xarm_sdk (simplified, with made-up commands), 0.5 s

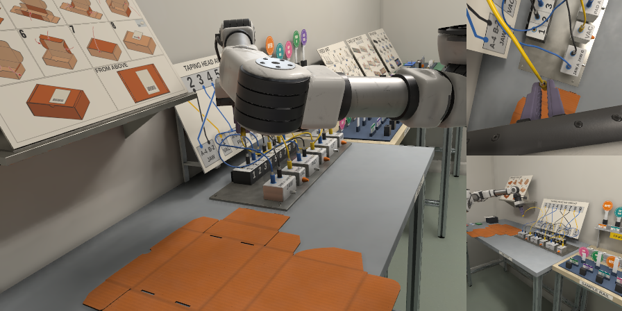R 725 -81 202, 18 -27 -95, -87 -49 -2, 11. Base. Camera 219 797 458, 50 -81 -30, -86 -50 -9
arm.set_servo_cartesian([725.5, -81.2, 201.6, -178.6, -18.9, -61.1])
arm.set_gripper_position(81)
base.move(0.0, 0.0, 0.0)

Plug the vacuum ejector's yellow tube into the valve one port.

arm.set_servo_cartesian([773.4, -164.0, 161.0, -180.1, -45.3, -44.9])
arm.set_gripper_position(0)
